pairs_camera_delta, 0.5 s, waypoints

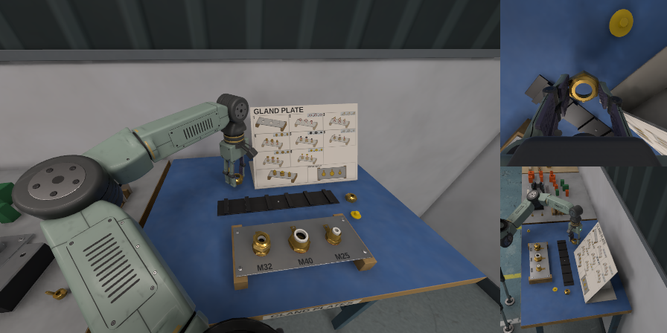R -50 36 607, 0 81 59, 63 -46 63, 47. Base. Camera 1322, 0 -81 -58

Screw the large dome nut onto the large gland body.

position x=+23 y=+26 z=-81 rotation rx=-0.1 ry=-47.7 rz=-34.6 grip=-6 | base forward=+0 left=+0 turn_left=+0.0
